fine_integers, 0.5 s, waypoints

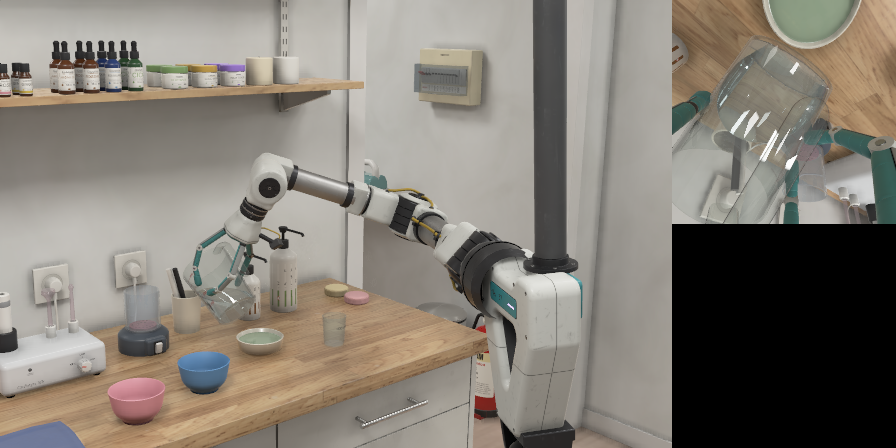R 540 -613 144, 43 -22 -87, 67 73 15, 88, tips 0 -93 198, 15 22 196, -21 23 197. Base. Camera 593 1285 730, -17 -96 -23, -98 17 1
54041,-61274,14393,10007,24376,-543,8783,0,-9345,19809,1526,2203,19634,-2051,2284,19736,0,0,0

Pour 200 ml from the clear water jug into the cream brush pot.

54678,-61982,14257,10058,24986,184,7310,200,-4270,20500,813,-1907,18633,-1811,-1265,19032,-3,-15,3
